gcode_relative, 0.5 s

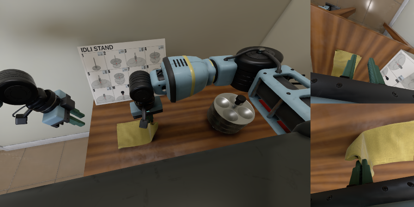R 414 -42 97, 0 -9 -100, -4 100 -9, 3. L 441 226 144, 5 -26 -97, 99 16 1, 29. Base. Camera 157 -14 561, 58 -12 -80, -20 -98 0

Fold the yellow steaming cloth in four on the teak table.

T1 G91 G1 X-2.3 Y49.6 Z0.7 A-5.7 B0.1 C-0.2 S5.2
